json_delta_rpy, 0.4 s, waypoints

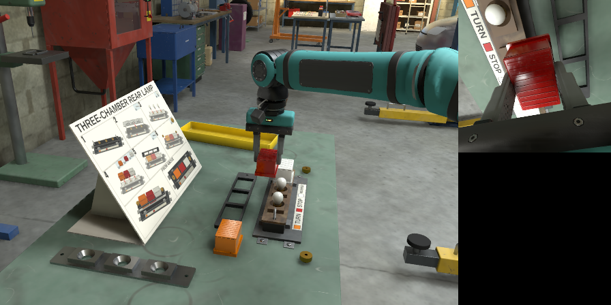R 326 -520 136, 0 0 -100, 92 -40 0, 45. Camera 604 386 546, -18 -90 -39, -98 18 3

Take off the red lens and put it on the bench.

{"arm": {"position": {"x": 118.5, "y": -11.1, "z": -59.9}, "rotation": {"roll": 0.1, "pitch": -0.2, "yaw": 0.0}, "grip": 0.32}}
